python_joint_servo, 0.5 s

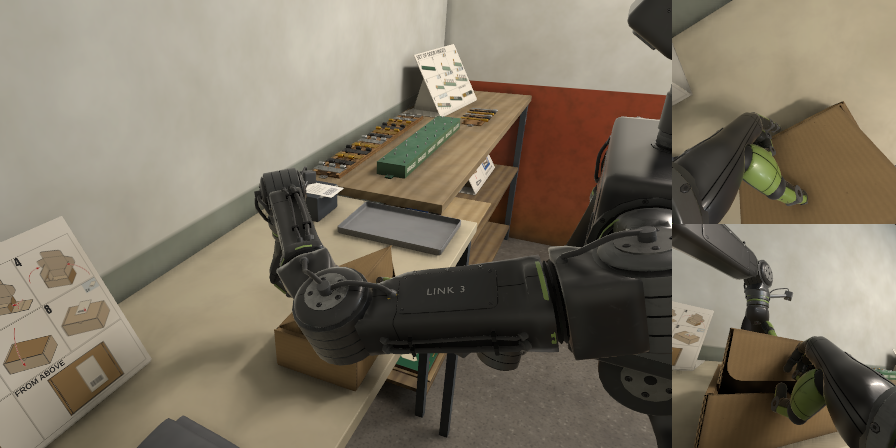R joints 15 8 -75 108 -76 -86 103, 409 35 95, 86 15 -50, 51 -43 75, 9, tips 18 29 106, 18 63 108, 7 44 74, -10 40 66, -21 39 59. L joints 73 16 -68 69 74 -93 58, 519 31 110, -59 -23 -78, -79 -3 61, 69, tips 16 9 123, 15 -106 124, 7 -44 74, -10 -41 66, -21 -39 59. Torso joints 426. Base. Camera 113 716 638, 42 -79 -44, -88 -47 -2
right.servo_j([0.256, 0.147, -1.315, 1.889, -1.319, -1.502, 1.799])
right.gripper.move(0.009)
right.move_thumb(0.018, 0.029, 0.106)
right.move_index(0.018, 0.063, 0.108)
right.move_middle(0.007, 0.044, 0.074)
right.move_ring(-0.010, 0.040, 0.066)
right.move_little(-0.021, 0.039, 0.059)
left.servo_j([1.275, 0.279, -1.181, 1.206, 1.292, -1.615, 1.014])
left.gripper.move(0.069)
left.move_thumb(0.016, 0.009, 0.123)
left.move_index(0.015, -0.106, 0.124)
left.move_middle(0.007, -0.044, 0.074)
left.move_ring(-0.010, -0.041, 0.066)
left.move_little(-0.021, -0.039, 0.059)
torso.move(0.426)
base.move(0.000, 0.000, 0.000)

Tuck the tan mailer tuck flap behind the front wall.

right.servo_j([0.240, 0.149, -1.326, 1.906, -1.334, -1.511, 1.790])
right.gripper.move(0.010)
right.move_index(0.017, 0.066, 0.108)
left.servo_j([1.237, 0.351, -1.201, 1.408, 1.184, -1.544, 1.116])
left.gripper.move(0.068)
left.move_thumb(0.016, 0.008, 0.123)
left.move_middle(0.006, -0.044, 0.074)
